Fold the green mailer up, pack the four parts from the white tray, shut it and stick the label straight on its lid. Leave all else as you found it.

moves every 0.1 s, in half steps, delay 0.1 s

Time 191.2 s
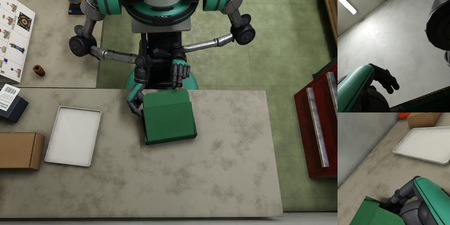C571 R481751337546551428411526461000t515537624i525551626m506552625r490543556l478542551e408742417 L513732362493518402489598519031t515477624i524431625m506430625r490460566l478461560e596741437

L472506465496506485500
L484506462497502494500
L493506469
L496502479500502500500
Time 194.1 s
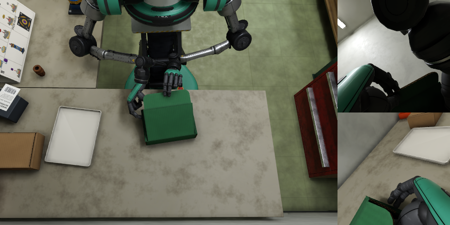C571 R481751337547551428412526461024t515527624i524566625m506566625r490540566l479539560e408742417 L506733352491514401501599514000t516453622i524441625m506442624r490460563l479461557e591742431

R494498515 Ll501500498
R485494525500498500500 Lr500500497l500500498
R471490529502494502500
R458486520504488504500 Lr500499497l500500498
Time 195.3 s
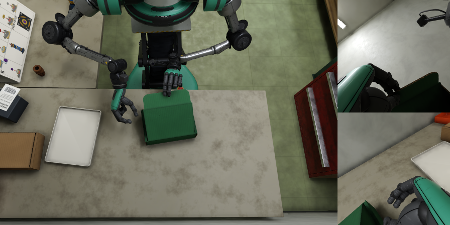C571 R469746330562566457432518429024t515527624i524566625m506566625r490540566l479539560e387722417 L506733352491514401501599514000t516454622i525441625m507442624r490458557l478459551e591742431

R501490452507466513500
R503492454507468511500e504476464 L500498500
R507492456507468511500 L502496500500498500500
R509494457507466513500 L504490498500496500500
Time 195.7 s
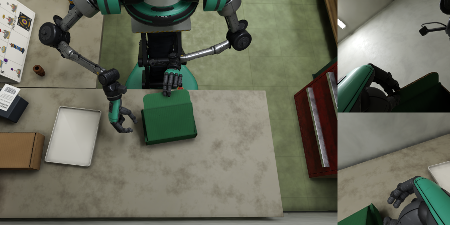C571 R470744321564573476449517416024t515527624i524566625m506566625r490540566l479539560e387717410 L506733352491514401501599514000t516454623i525442625m507442624r490458556l478459551e591742431

R514498459507466513500 L506484497500494500500
R518500464507468513500 L506482497500492500500
R520500464507468513500 L506484497500494500500
R520500464507466513500 L504488498500496500500
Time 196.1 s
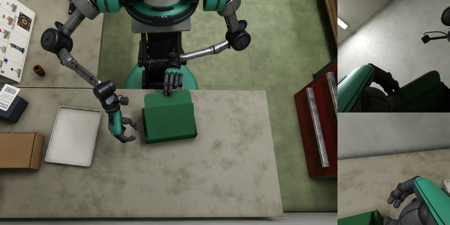C571 R472744313561579495469518407024t515527624i524566625m506566625r490540566l479539560e391716401 L507730351496514401500599514000t516454622i525442625m507442624r490458556l478459551e590743431

R520500464507466513500 L502492500
R520500464507466513500
R520500464507468513500 L500498500
R524502466507468513500
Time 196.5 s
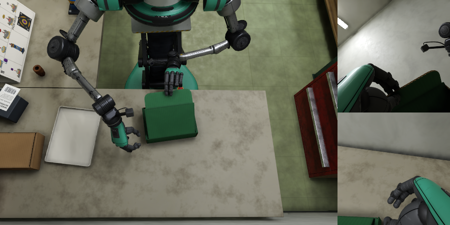C571 R476744305552584514492522403024t515527624i524566625m506566625r490540566l479539560e400714391 L508729351497514401500599514000t516454622i525442625m507442624r490458556l478459551e590743431

R534504469507468513500
R551508473505470513500
R574514482505472511500
R592520490505472511500
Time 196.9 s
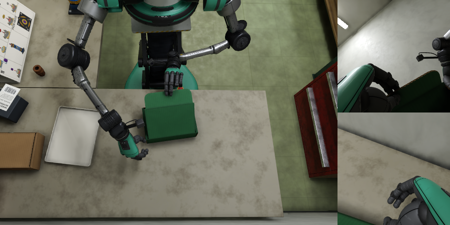C571 R484746300540587529512527404024t515527624i524566625m506566625r490540566l479539560e413711380 L508729351497514401500599514000t516454622i525442625m507442624r490458556l478459551e590743431

R601522493505474511500
R601524499503478508500
R595530512501484506500
R580530521500492504500
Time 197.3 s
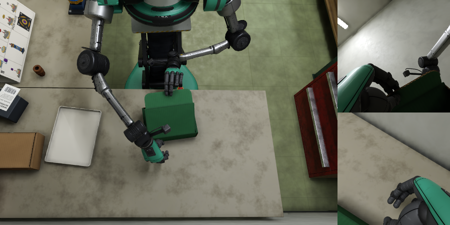C571 R505751299528588539527532409024t515527624i524566625m506566625r490540566l479539560e433708372 L508729351497514401500599514000t516453622i525441625m507442624r490458556l478459551e590743431

R558526522
R534518518500500500500e512504501
hold
hold
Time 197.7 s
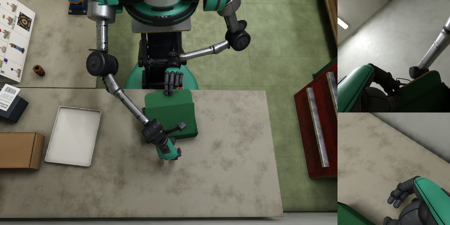C571 R516756303525588540529532410024t515527624i524566625m506566625r490540566l479539560e442709372 L508729351497514401500599514000t516453622i525441625m507442624r490458556l478459551e590743431

hold
hold
R499504508t500505500i500496500m500495500 L502496500498500500500
R498510516500502500500 L506492499494500499500t503475486i496516493r500499499l500499500
R495514524500504500500t500505500i500496500m500495500 L508488499492502499500
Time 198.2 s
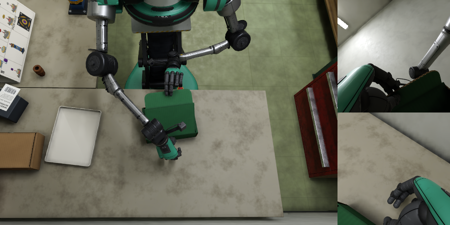C571 R516756303526588539529532410022t515528625i524565625m506565625r490540566l479539560e441710372 L508729351497514401500599514000t516454622i525442625m507442624r490458556l478459551e590743431

R493514527t500505500i500496500m500495500 L506490499492502499500
R493512525t500505500i500496500m500495500 L504496498494502499500
R496506522t500505500i500496500m500495500 L502504496494500499500
R498502514t500505500i500495500m500495500 L503516494494500501500
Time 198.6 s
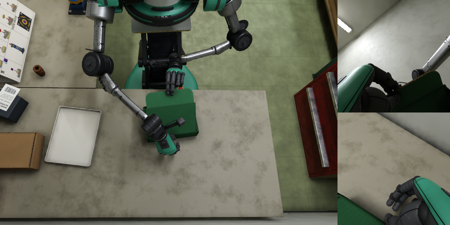C571 R514759308526588539527532409009t515535625i524560625m506558625r490540566l479539560e436713374 L509727350495508400501600508000t516453622i524441625m507442624r490457556l478458551e592742430

Rt500504500i500496500m500495500 L503526492492500501500
Rt500503500i500495500m500495500 L503530490492500499500
Rt499502500i500495500 L501530490494500499500
Rt500501500i500499500m500498499 L501524490
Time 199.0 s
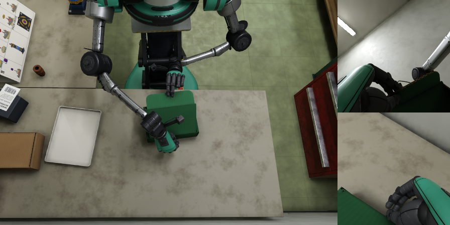C571 R514760310526588539527532409000t516543624i524555625m506552626r490540566l479539560e435714374 L509731350495502400500600502000t516453622i524441625m507441624r490457556l478458551e591742429

Rt501512495i498494497m499492496r500500498l500500498 L501520488500498500500
Rt503524489i497488495m498487493r500500497l501500497 L503512490500498500500
Rt504531483i496483492m498483490
Rt503523489i497487495m500488493r500500497l501501497
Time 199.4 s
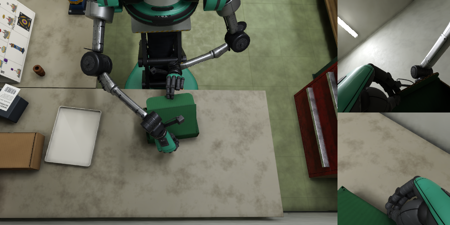C571 R514760310526588539527532409000t516547623i524553625m505550625r490540564l479539558e435714374 L509734349496499400500600499000t516454623i524442624m507441624r490457556l478458551e589743428

Rt502510495i498491496m502496497r500500497 L500504496
Rt500501499i502494498m501500500l500500498 Lt503480490i498511495m499512494
Rt498494501i500498500m500502502r500500497l500500498 L502502498504500500500t501493497i499504498m500504498
Rm500502502l500500498 L504500498t500501500i500499500m500499500
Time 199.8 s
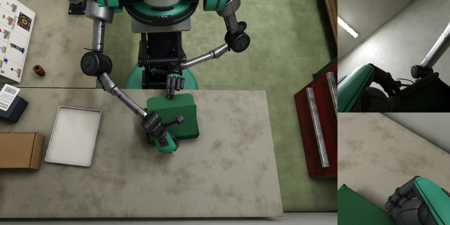C571 R514760310526588539527532409000t517550622i525554626m506547623r490540561l479540555e435714374 L509734348496499400500600499000t516454623i524442624m507441624r490457556l478458551e589743428

Rt499507496i498492497m499496498r500501499l500501499 L506498501506500499500t500501500i500499500
Rt501519490i496485493m499491494r499502499l500501499 L508498503506500499500t500502500i500498500m500498500
Rt502525485i495483491m499489492l500501499 L508502503508500501500t500502500i500498500m500498500
Rr500501498l500501498 L506508501508500501500t500508500i500495500m500495500r500501501l500501501
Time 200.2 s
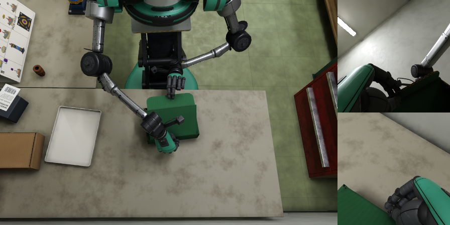C571 R514760310526588539527532409000t517550621i525553626m505546623r490541559l479541553e435714374 L510733349495502400501600502002t516456623i524439624m507439624r490457556l478458551e591742429

Rt502523486i493487493r500501498 L502514498508498499500t499514501i500490500m499491500r500501502l500500503
Rt502522488i493489495r500501498 L502516498510498499500t499514501i499490500m499491500r500502506l500501504
L500516498514496500500i499492500m498493500r500501504l501503504e500502502
Ri495486493 L500514496518494500500t500505501i499496501m499497501l501502505e496504504
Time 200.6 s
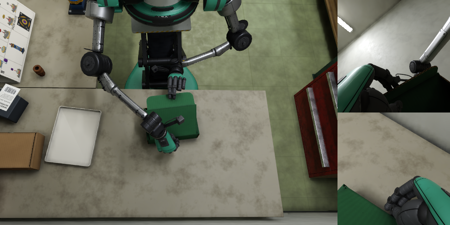C571 R514760310526588539527532409000t517554619i524551624m506545622r490542557l478541551e435714374 L511736349496508400501600508025t515468624i524429625m507428625r490459558l478459553e591742431

L498512496524492501500r500500502l500500503e491508507
Rt502517489i496487494m499492496r500501498l500501499 L499510494528490501500i500501501m500503501l500499503
Rt502510494i500490497m499499502l500501498 L499506494532488501500i500503500m500505500r500500502l501500502
Rt501501498i502495499m499503505r500501498 L499506490534488502500i500504500m500506500r500500502l501500501
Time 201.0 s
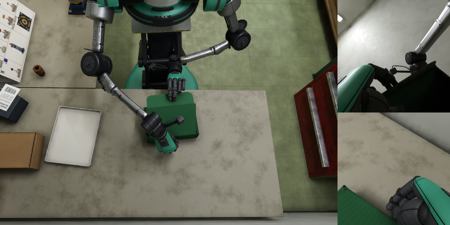C571 R514760310526588539527532409000t514554620i522553625m505541618r490543556l478542551e435714374 L511739348502524403499597524035t515473625i523423626m506423626r490459562l478460558e590743432

Rt499493501i501500501m499507506r499501498l500501498 L499506488534490502500i500505500m500507499r500500502l501501501
Rt498490502i501502501m500507505r499500500l500500501 L500506486534490504500i500505500m500507499r500500503
Rt498490502i500501501r500499503l501499503 L499504488536490504500m500505500r500500503
Rt497491502r500498504l501498504 L499502490534490504500m500504500r500500503
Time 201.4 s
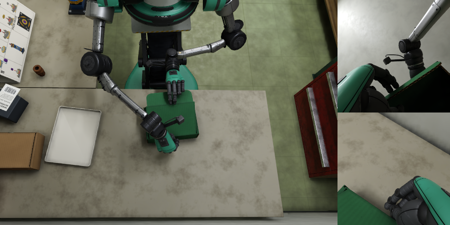C571 R514760310526588539527532409000t516552619i526553626m505541621r489543554l478543550e435714374 L511741347509549413494587549029t515473625i523428626m506429625r490459565l479461560e584747434

Ri500501500r500499504l501498503 L499500494526492503500
Rr500499503l501499502 L498500496518494502500
Ri500501500l501499502 L500500498510496503500r500500499
Li501500500
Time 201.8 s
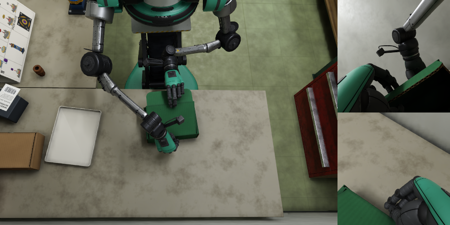C571 R514760310526588539527532409000t516551618i526554626m505541621r490542559l478541553e435714374 L511741346513563423491578562029t515473625i523429626m506430625r490459567l479461560e579749433

Rr500500501 L500502498502500500500m500502499
hold
Rm499507504
L500500500498500500500i499504500m500501500
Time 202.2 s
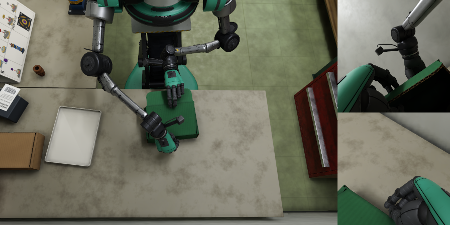C571 R514760310526588539527532409000t516550619i526555627m505542621r490542560l479540555e435714374 L511741346512565425490576564029t515474625i524429626m506430625r490459566l479461560e579749433

L502498504492502499500t500495499i499503499m500502500e514492498
Ri500499500m499507504 L501496510486508498500t501491498i499505499m500504499r500500497l500500498
L502490516478512498500t501491498i499505499l501500497
L504488523472516497500i500504499r500500497
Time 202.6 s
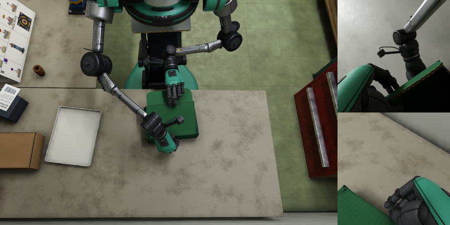C571 R514760310526588539527532409000t516549619i526555627m504543622r490542560l479540555e435714374 L511741347510559420493581559021t516468623i523431625m506431625r490459565l479461559e582747433

Rt497494501 L501492526468516499500t499507501i500501500m500501501r500500502l500500502
Ri499499500 L501496526468514499500r500500502l500500502
L499498526468514499500r500500502
Ri499499500 L499500526466512500500r500500502
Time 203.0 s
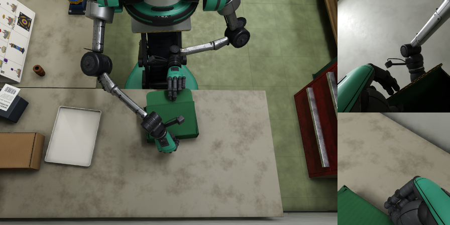C571 R514760310526588539527532409000t516547619i526554627m504546624r490542560l479540555e435714374 L511738352502539408499592539023t515472624i523433625m506433626r490459565l479461559e590744436

L499500524466510500500
L498498520466510500500r500500501
Ri500499500 L498498516472508501500
R500500500t497498502 L499500510480506502500
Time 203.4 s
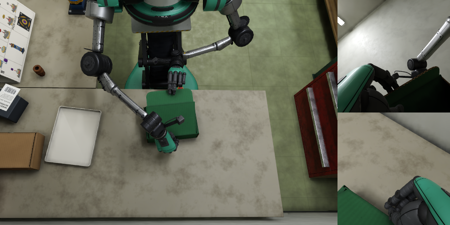C571 R514760310526588539527532409000t515546619i525554627m504547625r490542560l479540555e435714374 L511737356494516401501599516025t515473624i523433625m506433626r490460567l479461559e594742436

Rm500501501 L499500506490502501500
Ri499499500
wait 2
L500498500t500496500i500505500m500506499
L500496498
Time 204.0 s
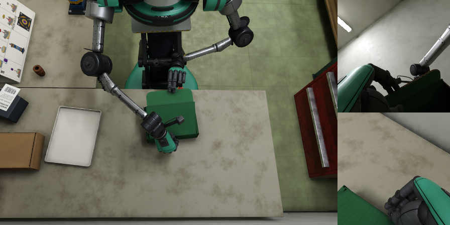C571 R514760310526588539527532409000t515546620i525553627m504548625r490542560l479540555e435714374 L511737357492509401501600509025t515473624i523433625m506433626r490460567l479461559e594741435

Ri500498499 L500496498498500500500t500496500i500505500m500506500
L500496498t500496500i500505500m500499500
Ri499498499 L500494498i500505500
L500492496t500496500i500501500
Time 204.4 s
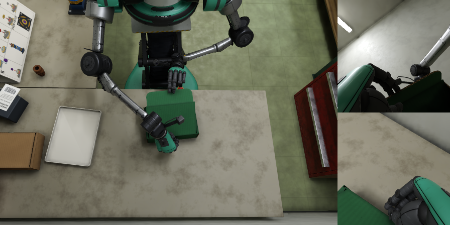C571 R514760310526588539527532409000t515546620i525552626m504548625r490542560l479540555e435714374 L511736357492508401501600508016t515469624i523438626m506438625r490460567l479461559e594741435

Rm501500500 L500494496t500496500
L500494496498500500500t500496500
L501492494494500501500t500496500i500499500
L501492490490500501500t500496500
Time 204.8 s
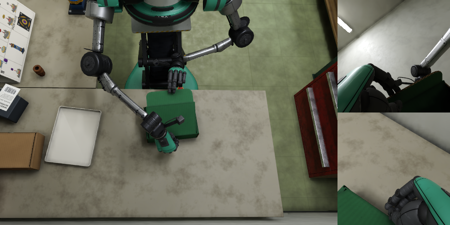C571 R514760310526588539527532409000t515546620i524552626m505548625r490542560l479540555e435714374 L511735356492508401501600508012t515464624i524439626m506436625r490460567l479461559e594741435

L502498484486500500500t500496500
L502506478484500502500t500496500
L502514478484498502500t500496500
L502520480486498500500t500499499i500502499m500501499r500500499
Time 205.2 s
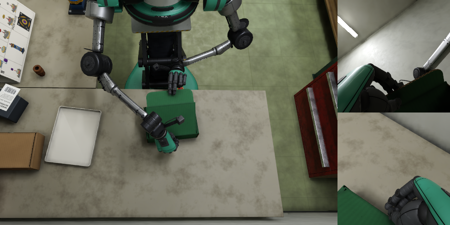C571 R514760310526588539527532409000t515546620i524552626m505548625r490542560l479540555e435714374 L511734353492498400500600498007t515460624i524438626m506436625r490460567l479461559e592742432

L502522482492500499500t501494497i499506498m500504498r500500498l500499499
L502520482496500500500t501488494i499510497m500507497r500500497l500500498
Rt497502498i499495498m499498498 L504516484498500500500t502485493i498512496m500509497r500500497l501500497
Rt499514493i497489496m499492495 L504512486r500500497l501500497
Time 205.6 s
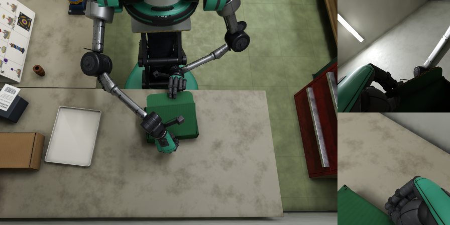C571 R514760310526588539527532409000t515547620i524553626m505548626r490542560l479540555e435714374 L511737349493490401499600490000t516454622i524439625m506438624r490460564l479461558e589743429

Rt501524486i495484493m498486491r500500498l500501499 Lt501489495r500500497
Ri495484493r500501497l500501498 L501506492r500500497l500500498
Rt503521488i497485492m500487492 Lr499500497l500500498
Rt501522488i499481491r500501497l500501498 Ll500500498
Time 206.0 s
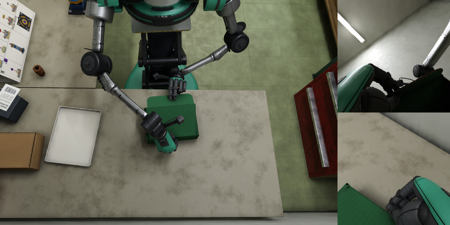C571 R514760310526588539527532409000t516550619i521554626m507547624r490542559l479541554e435714374 L512739348493489401499599489000t516453622i523440625m506438624r491460561l479461555e588743428

Rt500523488m496488492l500501498 Lt502489495r500499497l500499498
R502500504 L500504498t503480490i498514495m499511496r500499498
R501500508t501524488 L500502500500500500500t504476487i498516494m499513495l500499499
R498500516 L499500506t504475486m499513494r500499499l500499499
